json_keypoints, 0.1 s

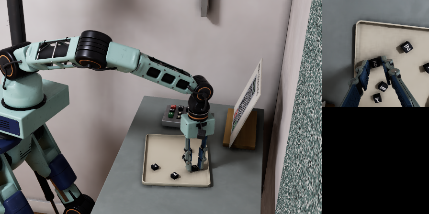R 612 125 32, 0 1 -100, -71 -71 0, 30. Base. Camera 1106 -1253 1067, -36 79 -49, 90 43 3
{"arm": {"points": [612.1, 124.2, 152.1, 629.6, 142.8, 32.2, 594.4, 107.4, 32.0]}, "base": [0.0, 0.0, 0.000]}

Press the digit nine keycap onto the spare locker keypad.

{"arm": {"points": [612.1, 124.2, 152.2, 619.0, 132.2, 32.2, 604.9, 118.0, 32.1]}}
